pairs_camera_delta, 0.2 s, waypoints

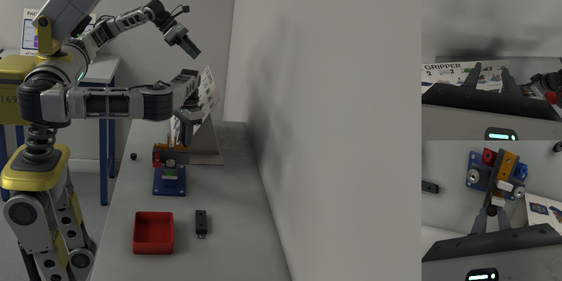R -83 -3 1568, -8 90 42, -55 -39 74, 23. L -55 -312 1693, 70 70 16, -19 40 -90, 45. Base. Camera 821, 8 -90 -42

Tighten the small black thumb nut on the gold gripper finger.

R: position x=+0 y=+0 z=+0 rotation rx=-2.3 ry=+24.9 rz=+11.5 grip=-23 | L: position x=+0 y=+0 z=+0 | base forward=+0 left=+0 turn_left=+0.0
